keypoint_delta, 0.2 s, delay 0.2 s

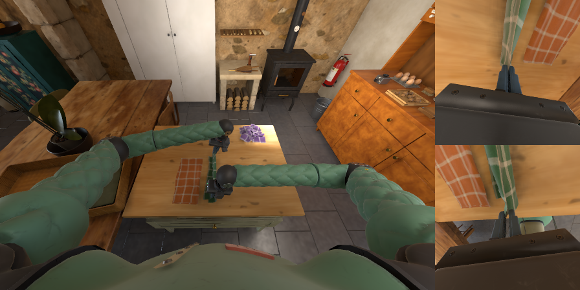R -17 729 279, -26 97 0, 97 26 0, 8. L -16 729 551, -26 97 0, -97 -26 0, 2. Base. Head 0 50. Camera 1609, 0 77 64, 100 0 0

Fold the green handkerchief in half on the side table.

R553534500479489499469492499 L553534500479491500469492500 B500500500
